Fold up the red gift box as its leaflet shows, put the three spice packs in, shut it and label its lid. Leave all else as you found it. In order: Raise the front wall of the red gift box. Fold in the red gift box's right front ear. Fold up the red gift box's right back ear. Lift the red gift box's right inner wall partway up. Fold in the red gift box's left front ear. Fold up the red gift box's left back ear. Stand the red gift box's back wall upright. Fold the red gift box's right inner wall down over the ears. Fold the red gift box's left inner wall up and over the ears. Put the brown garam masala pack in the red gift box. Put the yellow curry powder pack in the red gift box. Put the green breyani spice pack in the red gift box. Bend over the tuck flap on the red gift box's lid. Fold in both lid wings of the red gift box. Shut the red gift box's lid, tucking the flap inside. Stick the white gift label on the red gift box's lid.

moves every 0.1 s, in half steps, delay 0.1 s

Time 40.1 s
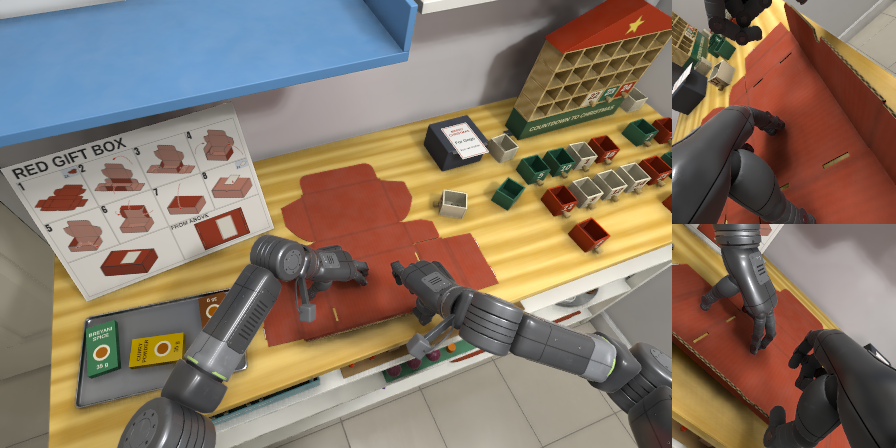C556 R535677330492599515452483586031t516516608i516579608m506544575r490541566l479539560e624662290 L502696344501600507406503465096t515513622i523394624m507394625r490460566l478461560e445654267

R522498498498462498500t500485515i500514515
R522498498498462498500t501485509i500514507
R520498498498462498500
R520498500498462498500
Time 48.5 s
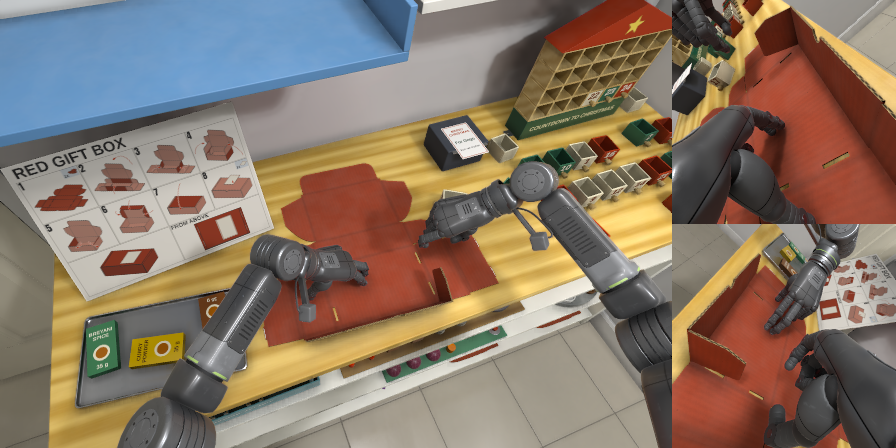C556 R555677364485598514402488485025t516520607i516576615m506544573r490540565l479539559e623645300 L502696344500600507406503465096t515512622i523394624m506394625r490460566l478461560e445654267

R506520559507538507500t500496500i499506498m500500501r500500501l500500501e505506494
R503542567507532507500t500499500i500503500e490510501
R500564570506526505500t500498499i500501495
R496582570504514502500
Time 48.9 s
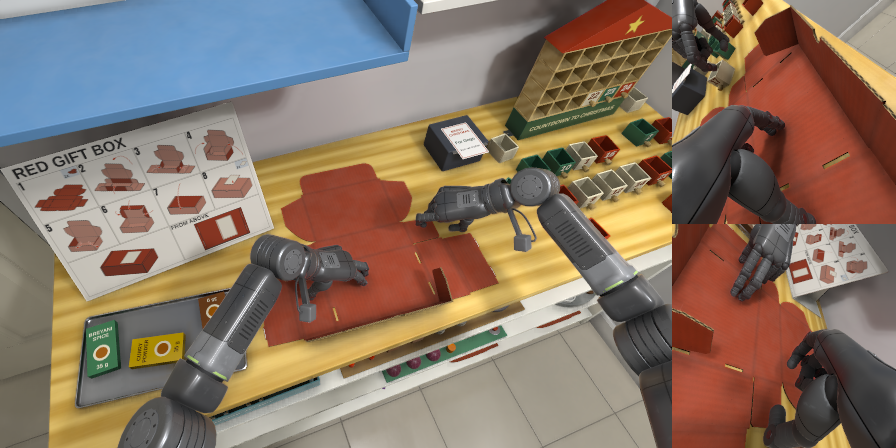C556 R556685378485597521402483507030t516517607i516579610m506544574r490540566l479539560e620647300 L502696344500600507406503465096t515513622i523394624m506394625r490460566l478461560e445654267

R493586562t500499500i500499497
R494568538
R493540511
R488516499
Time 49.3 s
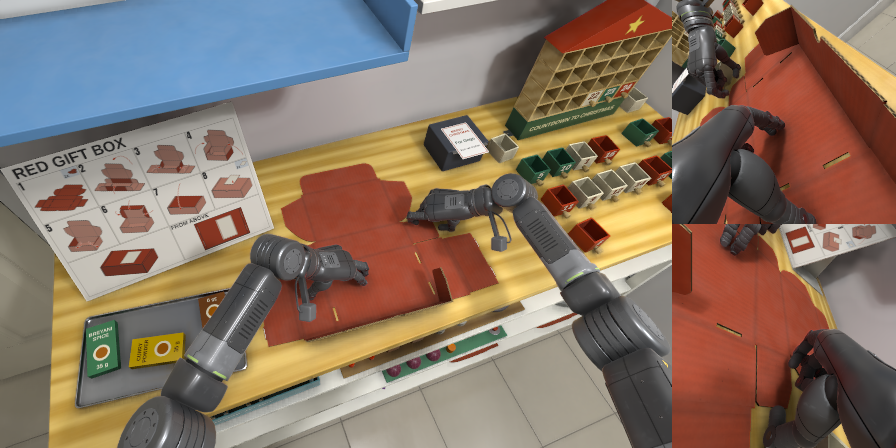C556 R556698386485596522402483509030t516516607i516578607m506544574r490540566l479539560e609649303 L502696344500600507406503465096t516513622i523394624m507394625r490460566l478461560e445654267

R481506494
R483502494
R484498496
R486492498 Lm499510503
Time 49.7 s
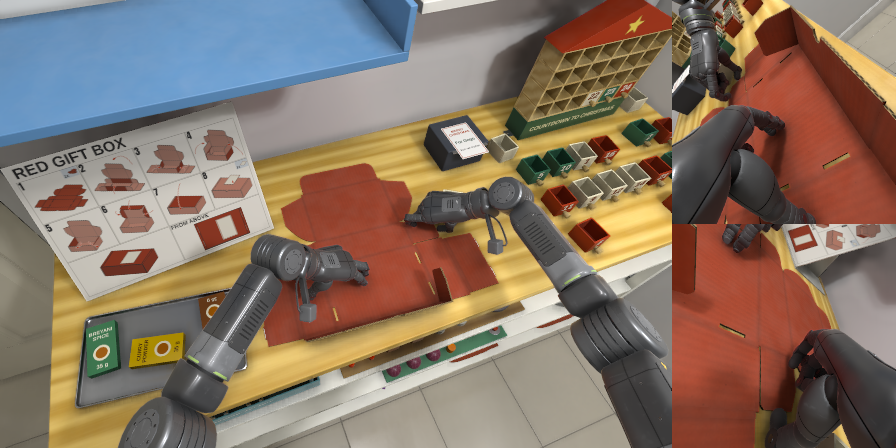C556 R554699385486596523402483509032t514514608i516578607m506544574r490540566l479539560e608650303 L502696344500600507406503465096t515513622i523394624m506394625r490460566l478461560e445654267

R486486498t503502499
R486478497 Lm499509503
R482470496t503503498
R477462493
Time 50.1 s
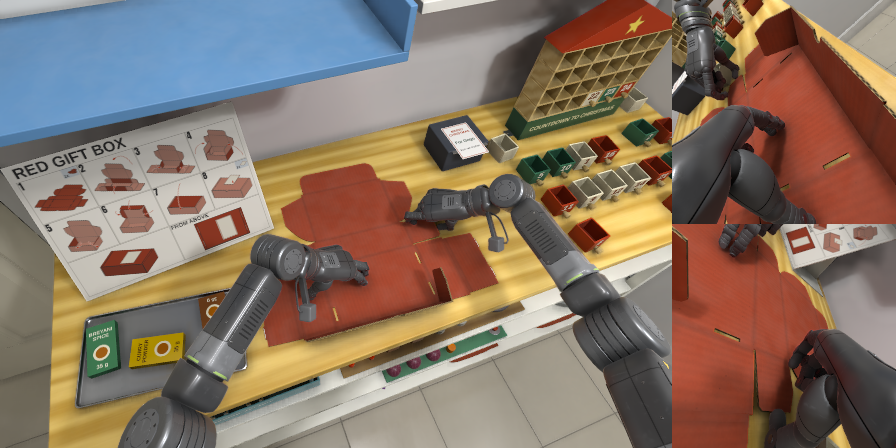C556 R554695385486596523402483509033t514513608i516578607m506544574r490540566l479539560e609649303 L502696344501600507406503465096t515513622i523394624m506394625r490460566l478461560e444654267

R467456490t504504498
R451456487
R437460483498500504500t504504498
R422474481499500510500t504504498 Lm500508502
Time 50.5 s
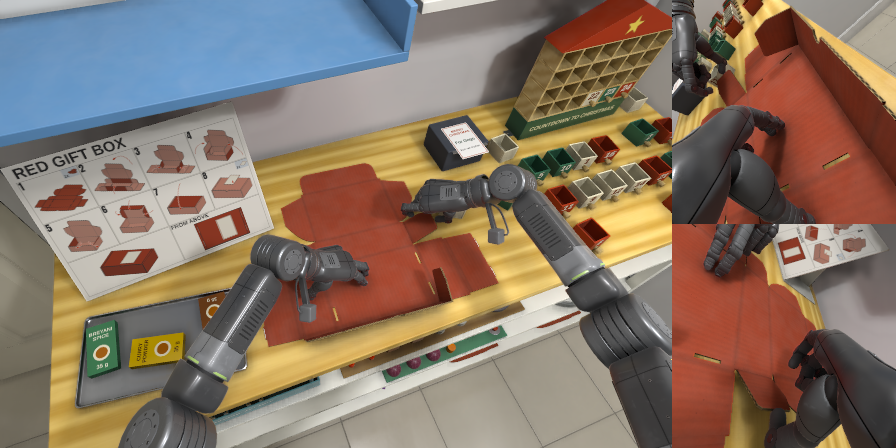C556 R548684384485596523402483510031t515516607i516578607m506544574r490540566l479539560e610646304 L502696344501600507406503465096t514513622i523394624m506394625r490460566l478461560e444654267

R411494482500500514500t504503498e478512500
R415520487500500516500e472522497
R426536492500500518500t501497501
R440542495500500518500t500497501
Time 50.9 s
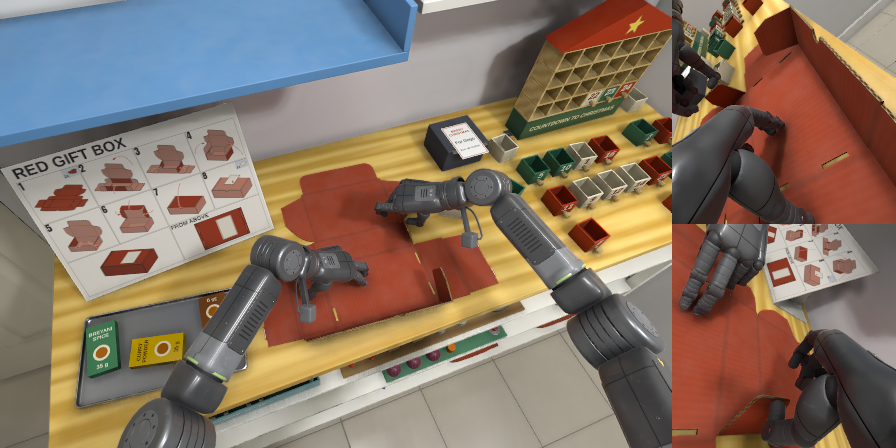C556 R531685381475594524404473510027t519519606i516578607m506544574r490540566l479539560e604650304 L502696344500600507406503465096t515512622i523394624m506393625r490460566l478461560e445654267

R454544495502498516500t499497501 Lt500496501
R470544497503498512500t498497500
R484540500501500510500
R494524501t498498500 Lm499510503
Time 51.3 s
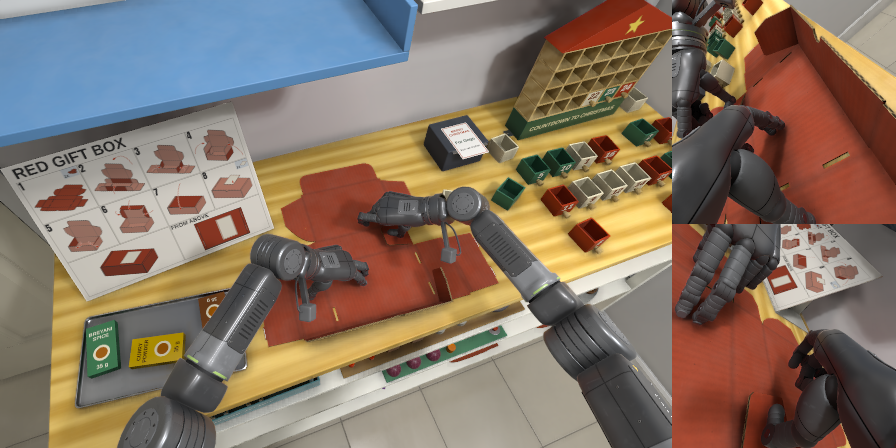C556 R524694380466591524407463509030t517516607i516578607m506544574r490540566l479539560e599655302 L502696344500600507406503465096t515512622i523394624m507393625r490460566l478461560e445654267

R498504502
R510476501499500494500
R526450503499500488500t499498500
R544442507500500484500
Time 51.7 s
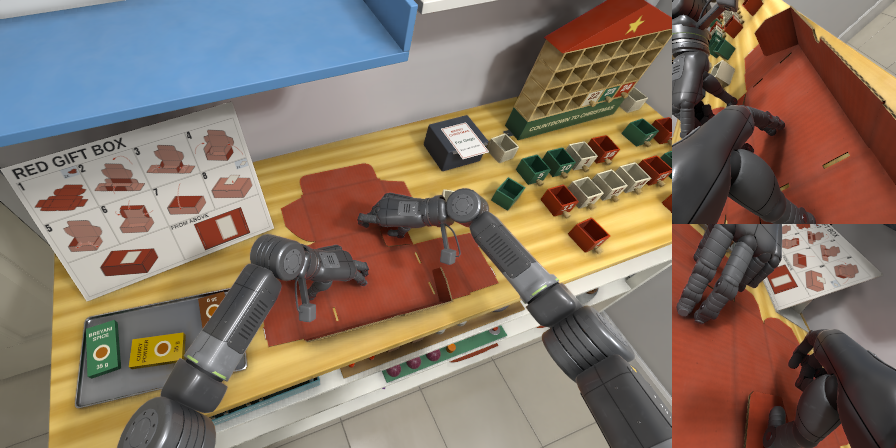C556 R526690380469592524406466509031t516515607i516578607m506544574r490540566l479539560e601653303 L502696344500600507406503465096t515512622i523394624m506394625r490460566l478461560e445654267

R557454508498500482500t499500500
R561472511498500484500t500501500
R559486510498500486500
R546482507497500488500
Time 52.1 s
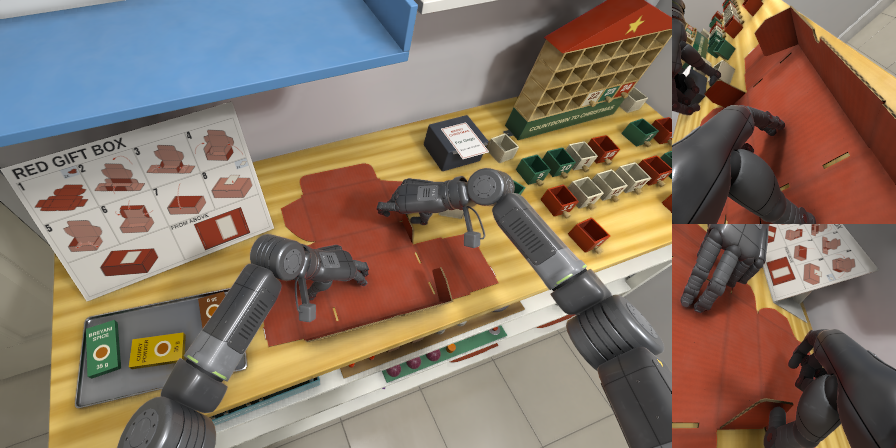C556 R539683382480595523403478509031t515515607i516578607m506544574r490540566l479539560e608648304 L502696344500600507406503465096t515512622i523394624m506394625r490460566l478461560e445654267

R532472505499500488500
R514476504 Lm499509502
hold
R500500502498500500500
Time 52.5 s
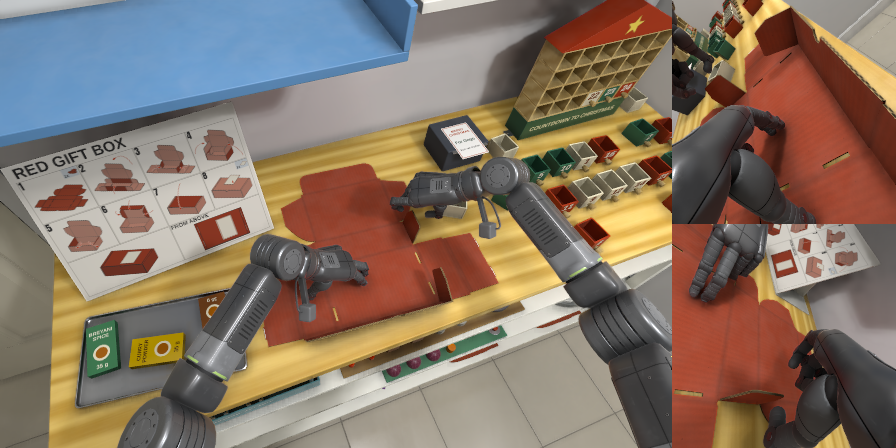C556 R544679382485596523402483509031t515515607i516578607m506544574r490540566l479539560e610645305 L502696344500600507406503465096t515512622i523394624m506394625r490460566l478461560e445654267

Re504492502
hold
hold
hold
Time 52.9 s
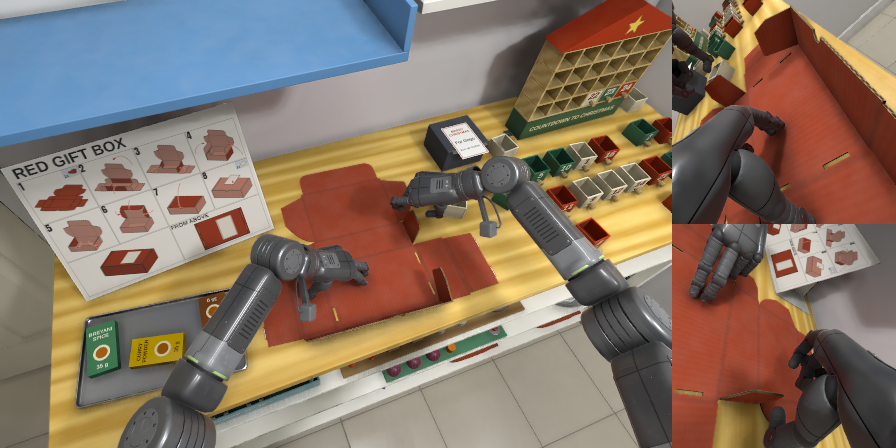C556 R544679382485596522402483509031t515515607i516578607m506544574r490540566l479539560e610644305 L502696344500600507406503465096t515512622i523394624m506394625r490460566l478461560e445654267

hold
Lt499495501
R498502500
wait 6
Lm500508502
hold
hold
R536502484496490500500
R572504468492478499500
R595506460488474499500 Lm499509503
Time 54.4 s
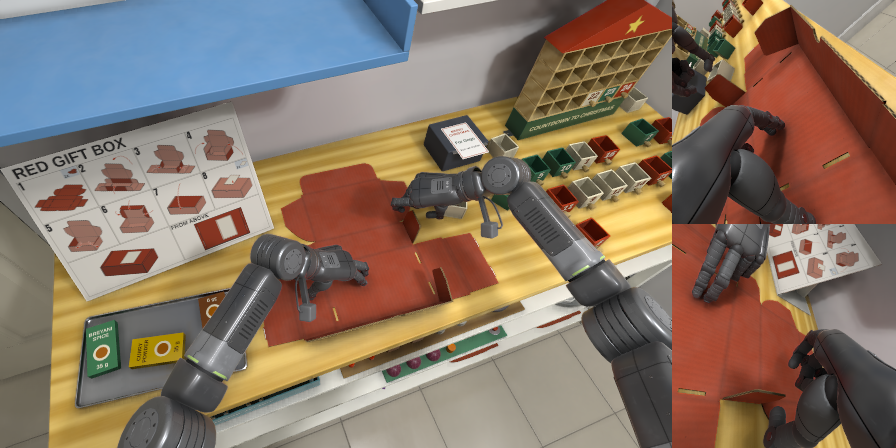C556 R548680380485597520402483505031t515515607i516578607m506544574r490540566l479539560e615644304 L502696344500600507406503465096t515512622i523394624m507393625r490460566l478461560e445654267

R593506460488472501500 Lt499496501
R593506460488472499500
R591508460488472499500
R585520463488474499500
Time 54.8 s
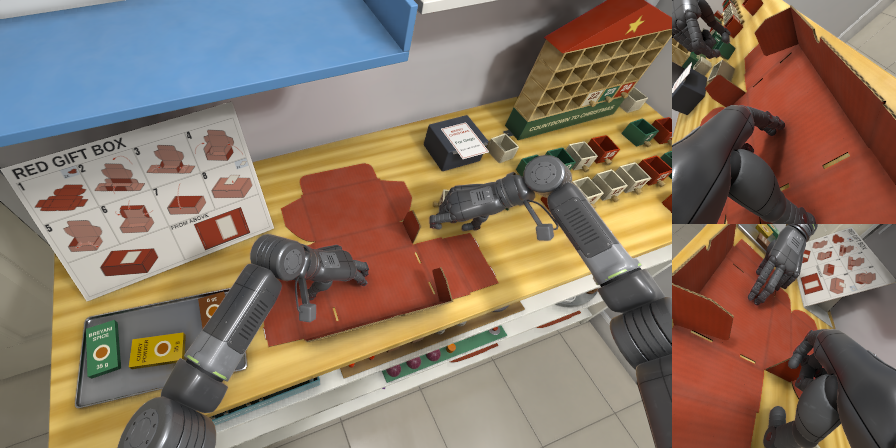C556 R568681371482598510402484487031t515515607i516578607m506544574r490540566l479539560e623644301 L502696344500600507406503465096t515512622i523394624m506394625r490460566l478461560e444654267

R574540468488478499500
R545568479492486499500
R517584492
R500572500
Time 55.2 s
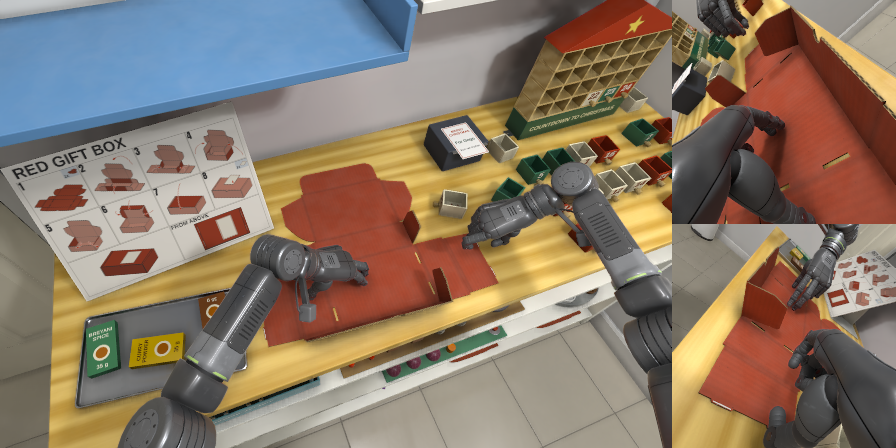C556 R581692365482598501405482476031t515515607i516578607m506544574r490540566l479539560e623647299 L502696344501600507406503465096t515512622i523394624m506394625r490460566l478461560e444654267

R496542502
R486518498 Lm499508502
R477506493
R478504496
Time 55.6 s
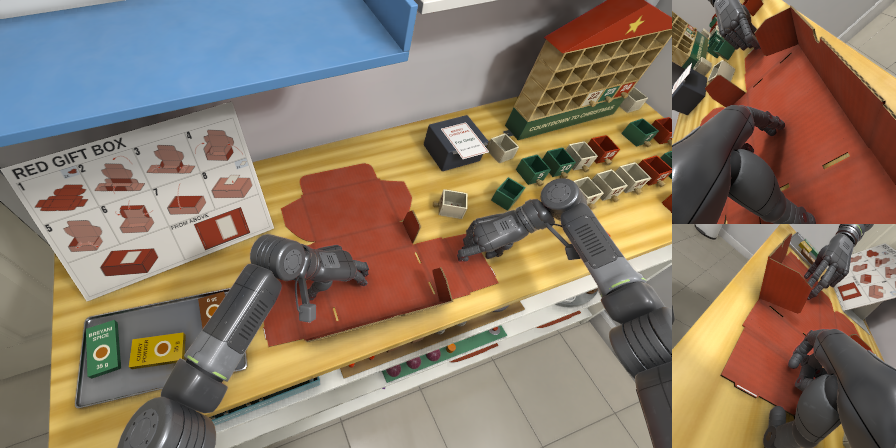C556 R580699364482598502405483476031t515515607i516578607m506544574r490540566l479539560e622649299 L502696344500600507406503465096t515512622i523394624m506394625r490460566l478461560e445654267

R486502498t501501500e500496500
R486496498 Lm500507502
R486486498t501502499 Lt500495501
R486472497
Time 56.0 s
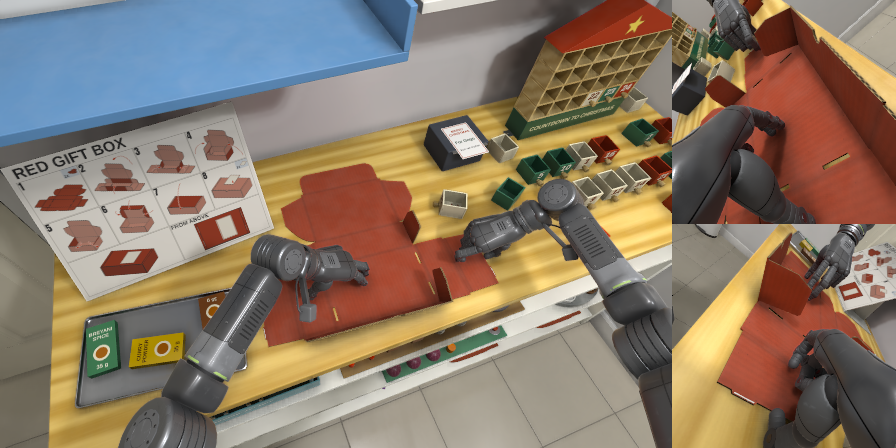C556 R579698364483598502404483476033t515513608i516578607m506544574r490540566l479539560e623648299 L502696344500600507406503465096t515513622i523394624m506394625r490460566l478461560e444654267

R484460496t501504498
R478454496
R473454493t501505497
R465454490498498504500 Lm499507503
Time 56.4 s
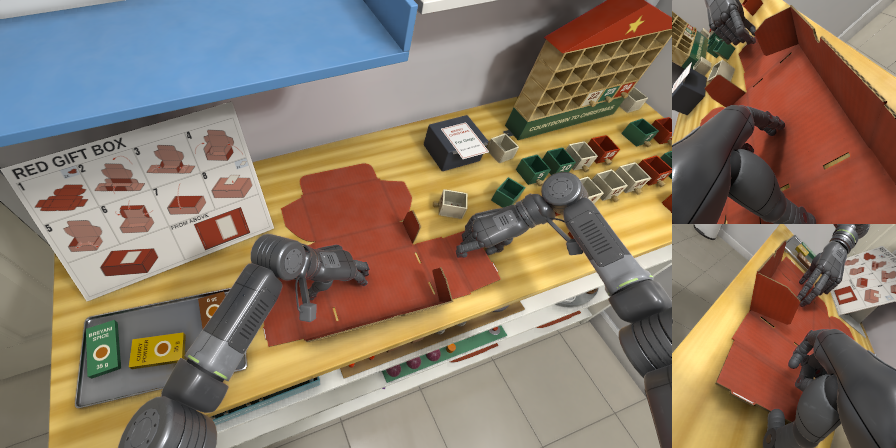C556 R577691364482598502404483476033t516513608i516578607m506544574r490540566l479539560e625646299 L502696344500600507406503465096t515512622i523394624m507394625r490460566l478461560e444654267

R461458490497498510500t501505498
R453460487494500517500 Lm499507503
R449464486493500523500t500500499
R453472489493500525500t500497501
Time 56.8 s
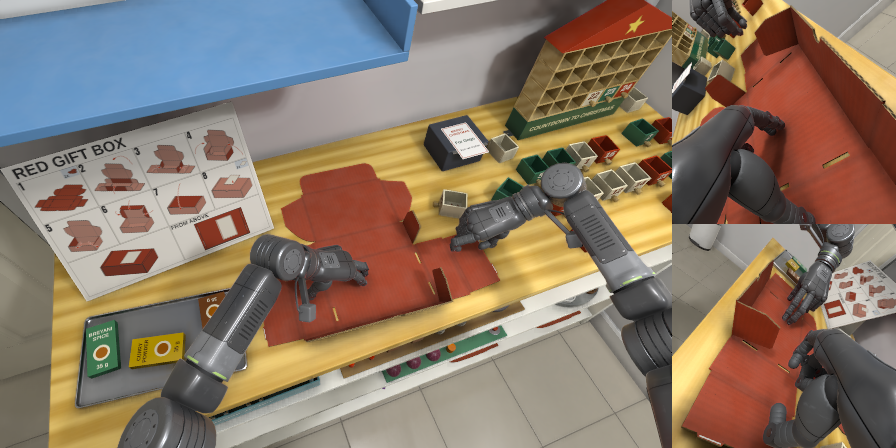C556 R570683362476597499406477476028t517519606i516578607m506544574r490540566l479539560e624646299 L502696344500600507406503465096t515511622i523394624m506393626r490460566l478461560e444654267

R457484489493500523500t499497501
R471494493496500516500
Lm499508502
hold
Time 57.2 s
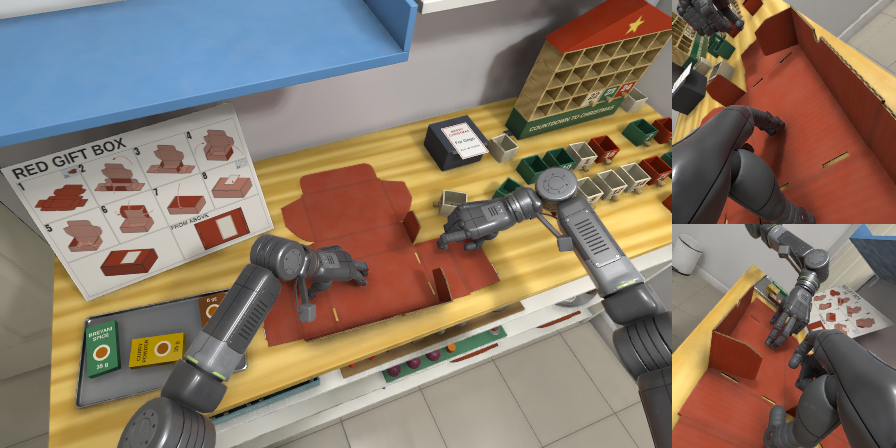C556 R561679359461592496411461477030t516516607i516578607m506544574r490540566l479539560e623649298 L502696344500600507406503465096t515511622i523394624m506393626r490460566l478461560e445654267

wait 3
Lt500496501
hold
hold
R498500502
hold
hold
Lm500507502
hold
R506502505500500496500
R539506514504500486500
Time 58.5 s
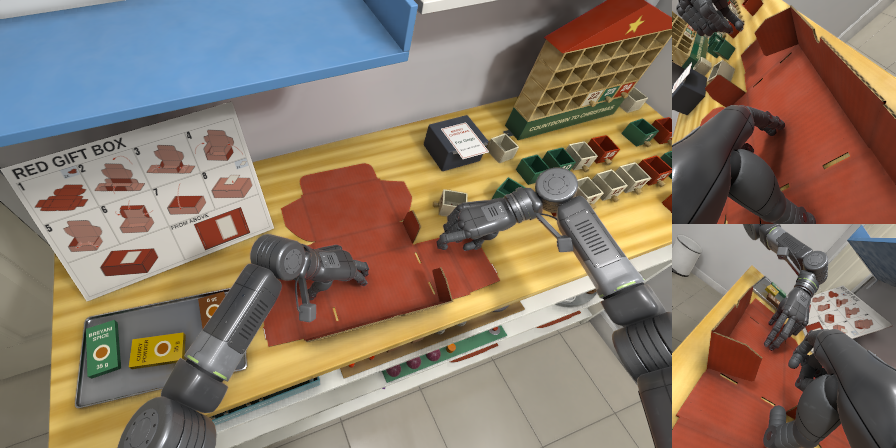C556 R562679359462592496411462477030t516516607i516578607m506544574r490540566l479539560e623649298 L502696344500600507406503465096t515512622i523394624m507394625r490460566l478461560e445654267

R572514526505500474500e515466508
R585528529507500471500
R574548524507500473500 Lm499507502
R545574515504500484500
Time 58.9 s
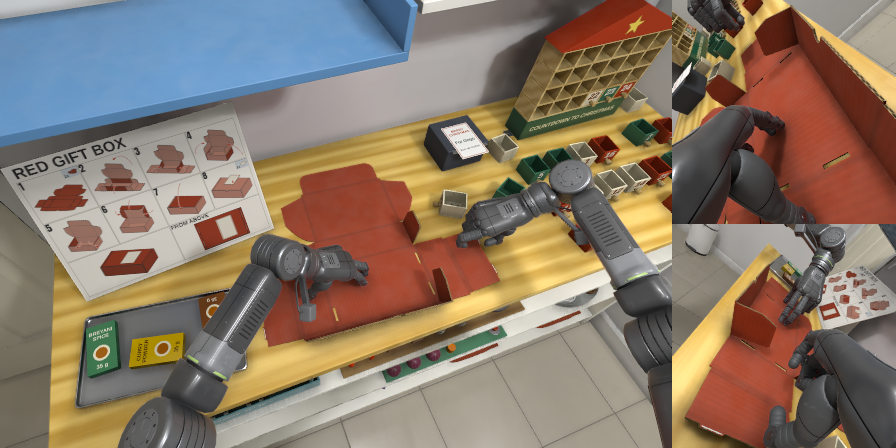C556 R578685364479598501405480475030t516516607i516578607m506544574r490540566l479539560e625644300 L502696344500600507406503465096t515512622i523394624m507394625r490460566l478461560e445654267

R515586508501500492500
R500570502
R494540501
R482518496
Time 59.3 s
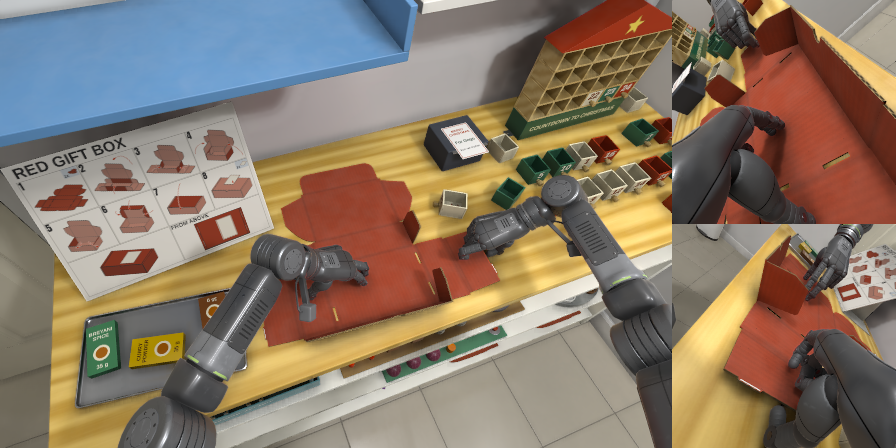C556 R581698365482598501405483475030t516516607i516578607m506544574r490540566l479539560e622647300 L502696344500600507406503465096t515512622i523394624m506394625r490460566l478461560e445654267

R474504495
R478502496
R488500499t501499500
R494492499 Lt501496501
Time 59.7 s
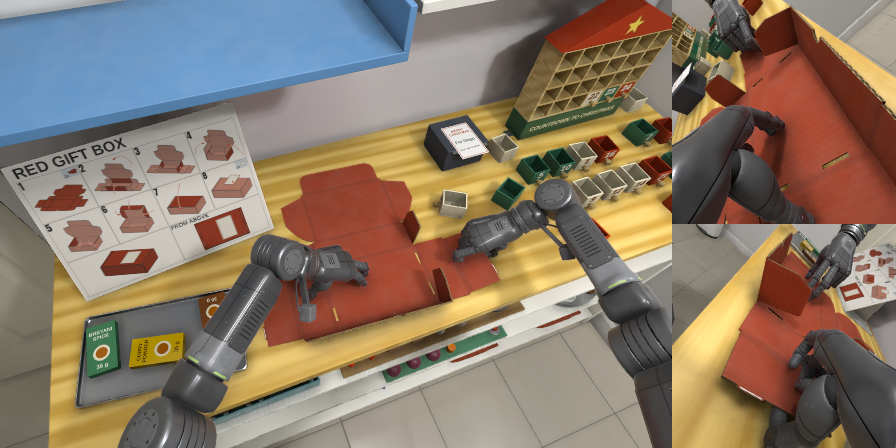C556 R578699364483599501405484475030t515516607i516578607m506544574r490540566l479539560e621648299 L502696344500600507406503465096t515512622i523394624m506394625r490460566l478461560e445654267

R494482499
R494470499
R494462499 Lm499506502
R488458499
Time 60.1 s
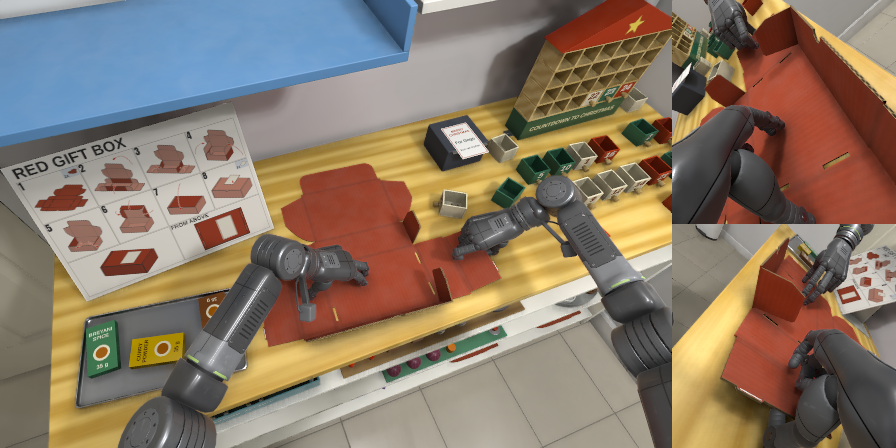C556 R577694364482598501405483475031t516515607i516578607m506544574r490540566l479539560e623647299 L502696344500600507406503465096t515512622i523394624m506394625r490460566l478461560e445654267

R482456498500500502500
R474456495500500504500e508488501
R469456493497500510500t499500500e506490501
R461460490494500517500
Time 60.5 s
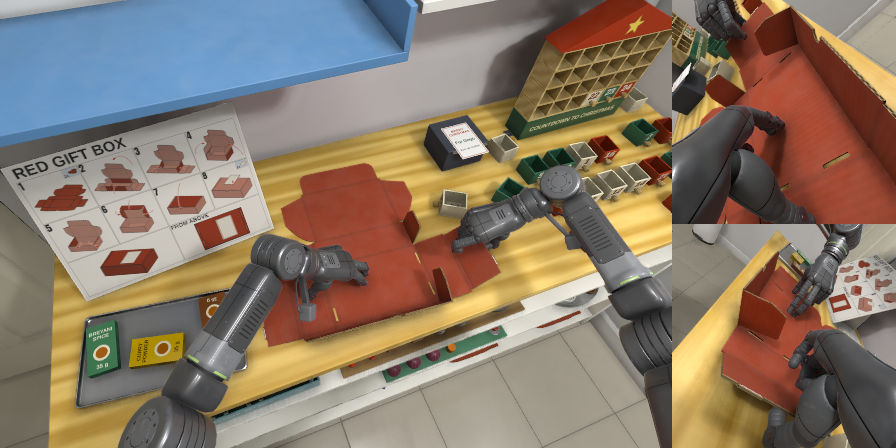C556 R572685363479598501405480475031t516515607i516578607m506544574r490540566l479539560e624645299 L502696344500600507406503465096t515512622i523394624m506394625r490460566l478461560e445654267

R455462487493500523500
R451474487493500525500 Lm500506503
R455486489494500521500t500501500
R471496493496500514500
